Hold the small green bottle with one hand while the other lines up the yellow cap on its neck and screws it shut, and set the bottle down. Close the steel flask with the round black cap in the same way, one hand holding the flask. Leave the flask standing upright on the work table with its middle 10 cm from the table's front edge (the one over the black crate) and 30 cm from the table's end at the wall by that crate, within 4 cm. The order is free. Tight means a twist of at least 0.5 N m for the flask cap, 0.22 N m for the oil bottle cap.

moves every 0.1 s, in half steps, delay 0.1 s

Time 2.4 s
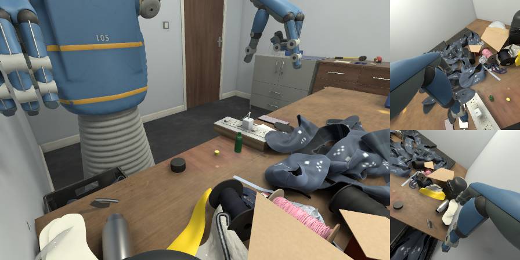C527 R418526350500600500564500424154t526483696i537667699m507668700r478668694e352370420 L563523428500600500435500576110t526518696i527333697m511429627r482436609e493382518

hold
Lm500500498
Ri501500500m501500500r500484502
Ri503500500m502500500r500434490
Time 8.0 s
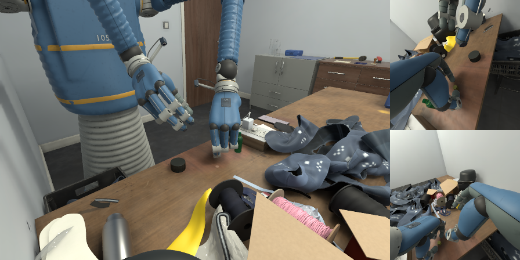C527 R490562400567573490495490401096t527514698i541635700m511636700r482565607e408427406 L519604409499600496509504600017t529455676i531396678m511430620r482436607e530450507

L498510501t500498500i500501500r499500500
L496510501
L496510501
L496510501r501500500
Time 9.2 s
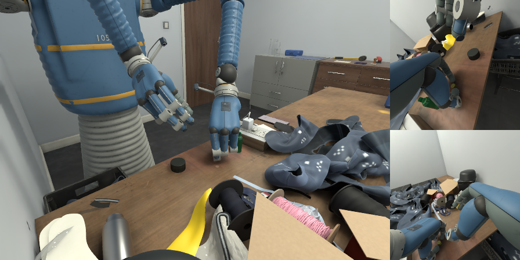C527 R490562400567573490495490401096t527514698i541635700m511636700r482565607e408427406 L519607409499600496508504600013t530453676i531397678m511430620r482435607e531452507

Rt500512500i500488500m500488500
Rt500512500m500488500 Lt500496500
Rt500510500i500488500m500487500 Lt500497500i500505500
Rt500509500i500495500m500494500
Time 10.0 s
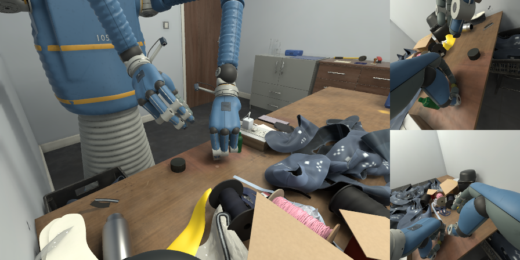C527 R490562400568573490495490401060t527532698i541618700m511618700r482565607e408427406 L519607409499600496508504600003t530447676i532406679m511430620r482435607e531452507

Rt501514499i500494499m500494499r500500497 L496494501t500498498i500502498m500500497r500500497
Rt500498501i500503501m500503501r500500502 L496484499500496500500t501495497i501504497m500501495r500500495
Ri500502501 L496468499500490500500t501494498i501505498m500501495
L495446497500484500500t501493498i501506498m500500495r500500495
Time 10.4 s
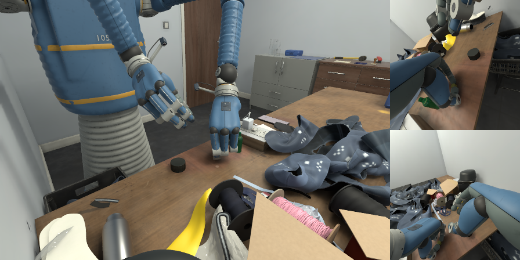C527 R490562400567573490495490401049t527539697i541614700m511613699r482565605e408427406 L519606409499600496507504600001t530446675i533408678m511430616r482435603e530450506

L494426500500478500500m500500495r500500495
L495400497500472500500m500500495
R499498502 L496378499502464499500i501506498m500500495r500499496
R509506510501500496500 L498364501504460501500m500500495r500499496
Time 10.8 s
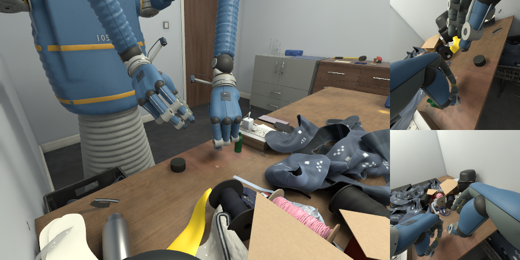C527 R490562400568573490495490401056t527534698i541616700m511616700r482565607e408427406 L519595409499600494495506600000t530445675i533408678m511430611r482435598e524437502

R525518522503502489500 L498358501504458501500
R546534537503502481500e520598476 L496358501504458501500m500500495r500499496
R563546547503502474500e527626478 L492366502504458501500
R572556550504504470500e536636496 L487398504501458498500i501506497m500499497r499498497
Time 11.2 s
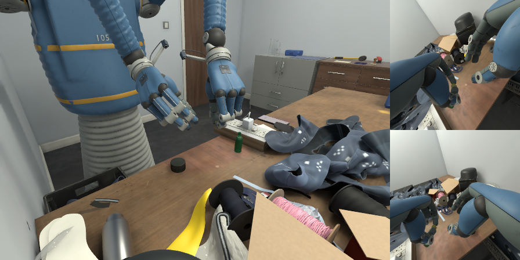C527 R496566404572569490494492400056t527534698i541616700m511616700r482565607e411439404 L518569409499600493468506594000t530445675i533408678m511430604r482434593e502406496

R576558555507504467500e539634514 L477436507496456495500m500498498r499498498
R575556558508502469500e527642509 L472466512493456491500
R567550554506502471500e509650493 L468478513492454492500e405490444
R553540539504502476500e494636485 L468480513492454492500e371494433
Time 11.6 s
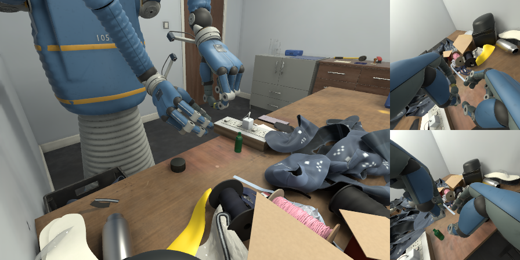C527 R510576413583555491491497400056t527534698i541616700m511616700r482565607e417462406 L515558410503599490444510582001t530445675i533408678m511428601r481432590e481396488

R535528528503502482500e493602491 L468482513495454495500e379498441
R518514514503500489500 L466482512495454497500e388498451
L466480512498452501500e423498470
L468480511499452502500e438498480
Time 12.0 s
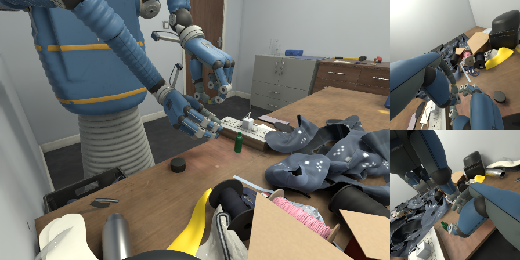C527 R517580418587548490489500401056t527534698i541616700m511616700r482565607e416475405 L511555412509599486423516562002t530445675i533408678m511428601r481432590e463394481

R498496501 L468482511502454506500e451496487
L469482509502454508500e467498493
L469480507505454509500e494498502
L469480507507454510500e531502508
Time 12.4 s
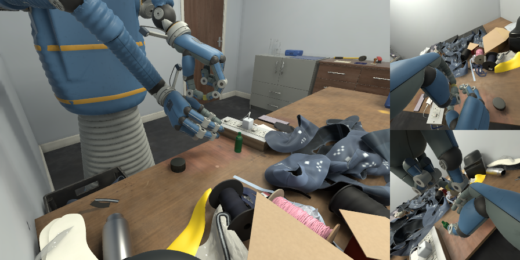C527 R517580418588547491490500401056t527534698i541616700m511616700r482565607e416475405 L507553414510599487410514541002t530445675i533408678m511428601r481432590e458392481

L469482509510456514500e564508513
L472484510513458515500e567514510
L474486510513460515500e557518505
L477488507512468513500
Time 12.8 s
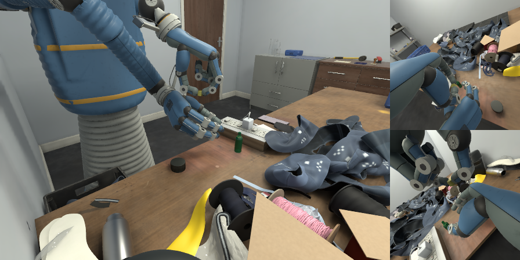C527 R517580418588547491490500401056t527534698i541616700m511616700r482565607e416475405 L503549416506600493401507514001t530445675i533408678m511428601r481432590e463392483

L480488504509476510500
hold
hold
hold
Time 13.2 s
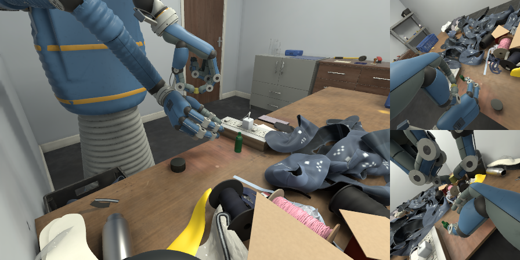C527 R517580418588547491490500401056t527534698i541616700m511616700r482565607e416475405 L499548417501600499400501498001t530445675i533408678m511428601r481432590e467393484

hold
R508514500t500501500i500499500e492534494
R522530498t500505500i500497500m500498500r500500499e488562493
R532548495t500502500i500498500r500499500e493574504
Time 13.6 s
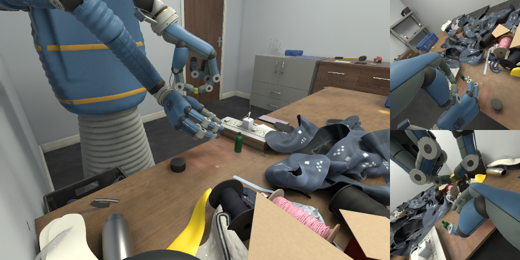C527 R518581418588547491490500401056t527534698i541616700m511616700r482565607e416476405 L499548417501600500400501498001t530445675i533408678m511428601r481432590e468393484

R538554495499500498500t500505499i500497499m500497499r500500499e498570515
R536550496t499499500i501500500m500499500r500500501e502562522
R535540498i500501500e499560519
R528526496e492552508
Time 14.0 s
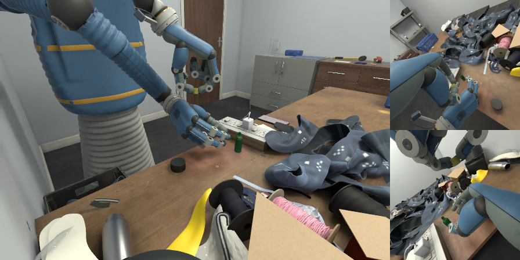C527 R524590417588547491490500401048t527539697i542612699m511613699r482564606e415487407 L499548417501600500400501498001t530445675i533408678m511428601r481432590e468393484

R524518495e491546505
R522514496t500499500e493534506
R524510495
R526508497
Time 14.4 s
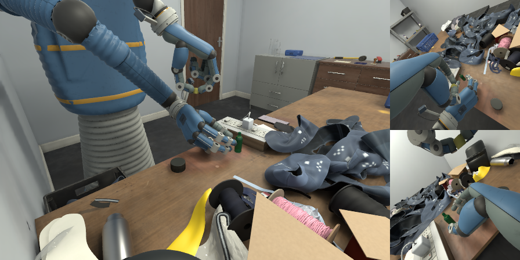C527 R530595416588547491490500401052t526536698i541614700m511613699r482565607e415496409 L499548417501600499400501498001t530445675i533408678m511428601r481432590e468393484

R524508497
R524508497e502524516
R520506498e496530509
R514502498
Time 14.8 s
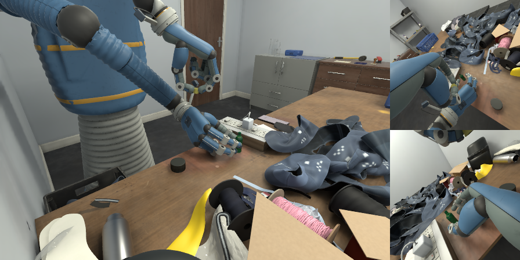C527 R535597416588547491490500401052t526536698i541614700m511613699r482565607e415498411 L499548417501600500400501498001t530445675i533408678m511428601r481432590e468393484

Lt502494498r500499500
hold
hold
Rt500504500i500496500m500496500
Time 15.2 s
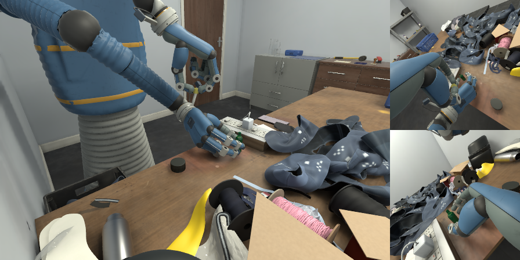C527 R537597416588547491490500401052t526536698i541614700m511613699r482565607e415500412 L499548417501600500400501498002t530446675i533408678m511428601r481431590e468393484

Rt500505500i500495500m500495500
Ri500495500m500495500
Rt500504500i500495500m500495500
Rt500503500i500495500m500495500
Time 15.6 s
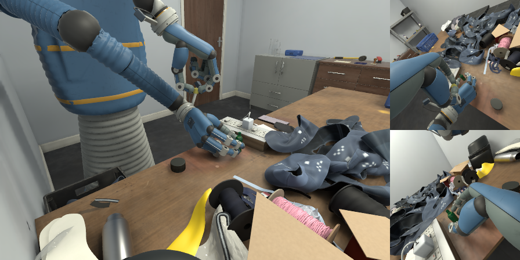C527 R537597416588547491490500401043t526540698i541610700m511609699r482565607e415500412 L499548417500600500400500498002t530446675i533408678m511428601r481431590e468393484

Rt500503500i500495500m500495500
Rt500504500i500495500m500495500
Rt500504500i500495500m500495500
Rt500504500i500495500m500495500
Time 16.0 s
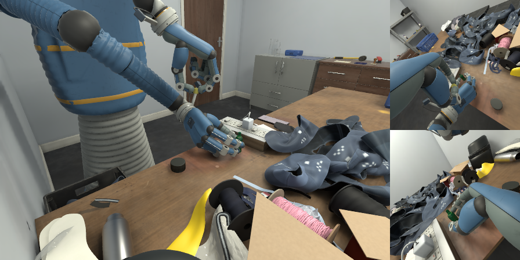C527 R537597416588547491490500401034t527544698i541604700m511603699r482565607e415500412 L499548417500600500400500498002t530446675i533408678m511428601r481431590e468393484

Rt500504500i500495500m500495500
Rt500504500i500495500m500495500
Rt500504500i500495500m500495500
Rt500501500i500499500m500499500
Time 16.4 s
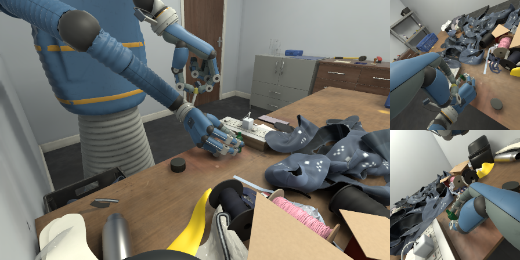C527 R537597416588547491490500401023t527548698i542597700m511597700r482565607e415500412 L499548417500600500400500498002t530446675i533408678m511428601r481431590e468393484

Rt501512497i499495498m500496498r500500497
Rt502524493i498490496m500491495r500500495
Rt503532489i498485494m499486493
R498492501r500500495
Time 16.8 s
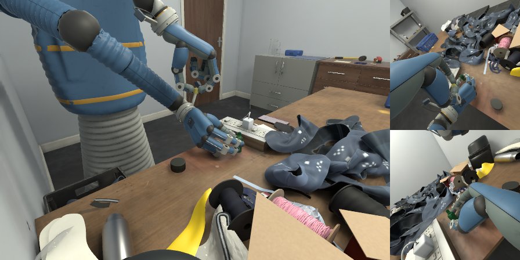C527 R537597416588547491490500401020t527550698i541596700m511595699r482565603e415500412 L499548417500600500400500498002t530446675i533408678m511428601r481431590e468393484

R498474501t503531490i498484495m499486494r500500495
R494454500
R479432498500504500500r500501496
R455426496500508500500r500501496
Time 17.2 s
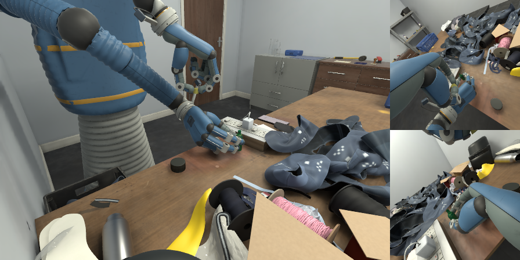C527 R537594416588547491490500401019t527550698i542596700m511595699r482565598e415498410 L499548417500600500400500498002t530446675i533408678m511428601r481431590e468393484

R425440492500514500500
R401462488500518500500r500501496
R384480487499522498500
R380486486499524498500r500501497 L496498499
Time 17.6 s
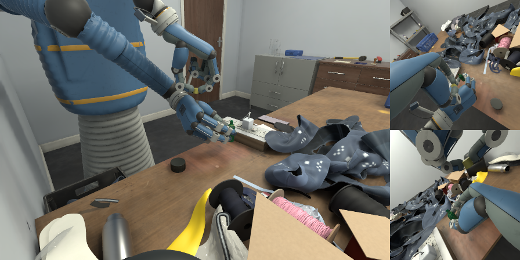C527 R526584414587548485483500401019t527550698i542596700m511595699r482566594e413489404 L499548417500600500400500498002t530446675i533408678m511428601r481431590e468393484

R378488487499524498500r500502498 L485504490
R380488486499524498500 L472514481
R384488485499524498500 L458528468502500499500e516550462
R392488487498524499500e472524475 L452540462e522562454
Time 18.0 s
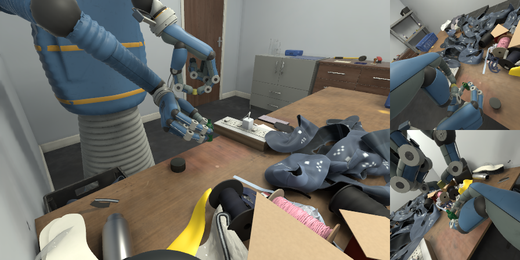C527 R505582412584547474470501405019t527550698i542596700m511595699r481568591e408489398 L498549415500600499400500498002t530446675i533408678m511428601r481431590e467394483

R412490490498520501500 L457552464e522568452
R436494493498514501500 L468556476e523566458
R463496496 L482552488e531560470
L491540496e534548482
